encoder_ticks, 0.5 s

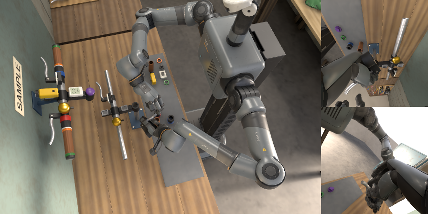R joints 59 39 -46 115 112 -64 -45, 401 112 1217, -11 36 -93, -46 81 36, 35, tips 17 21 124, 26 73 125, 6 73 125, -13 40 67. L joints 8 95 -23 142 106 -28 168, 465 136 1157, 55 -84 -4, 24 10 97, 0, tips 17 -45 121, 24 -56 124, 6 -50 123, -14 -43 57. Torso joints 819. Base. Camera 521 539 2210, -13 -39 -91, -97 25 3
2714,2489,1528,3351,3321,1316,1539,35,17,21,124,26,73,125,6,73,125,-13,40,67,2141,3131,1786,3661,3255,1734,3955,0,17,-45,121,24,-56,124,6,-50,123,-14,-43,57,819,0,0,2048

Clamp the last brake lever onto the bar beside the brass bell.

2708,2482,1517,3349,3309,1323,1534,35,17,21,124,26,73,125,6,73,125,-13,40,67,2141,3131,1787,3661,3255,1734,3955,1,17,-53,118,24,-52,122,6,-46,121,-13,-43,57,819,0,0,2048
